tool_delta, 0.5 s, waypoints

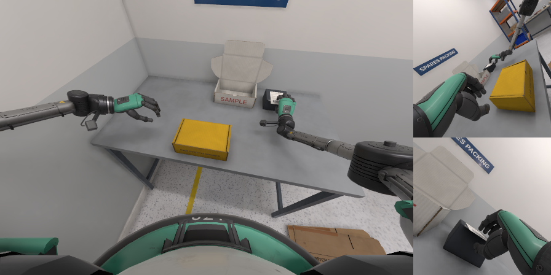R 393 492 607, 20 54 82, 12 -84 52, 31, tips 15 24 124, 21 70 125, 4 70 125, -12 71 122, -27 73 109. L -214 394 403, 47 86 19, -79 51 -34, 23, tips 15 -28 124, 21 -66 125, 4 -66 125, -13 -66 121, -28 -69 109. Base. Head 0 52. Camera 1418, 0 80 60, 100 0 0

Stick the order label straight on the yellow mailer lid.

R500500499500500500486t500508500i500493500m500492500r500492500l500493500 L501500500500500500499t500500500m500500500l500501500 B500500500 E500500
